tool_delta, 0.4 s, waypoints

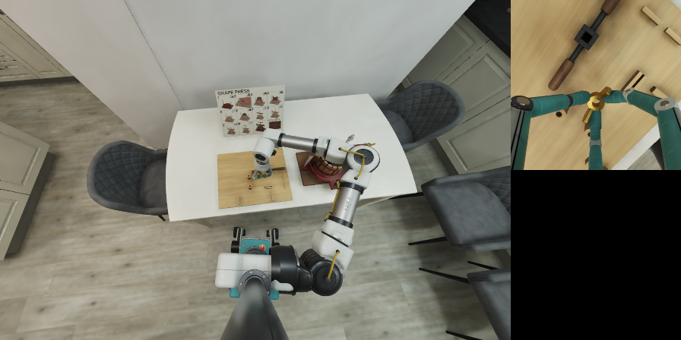R 30 915 353, 0 100 0, 23 0 -97, 15, tips 0 -14 200, 12 8 200, -12 7 200. Base. Camera 1770, 0 92 39, 100 0 0

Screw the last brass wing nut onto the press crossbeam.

R567498383500500443485t500511496i489490495m508494497 B500500500
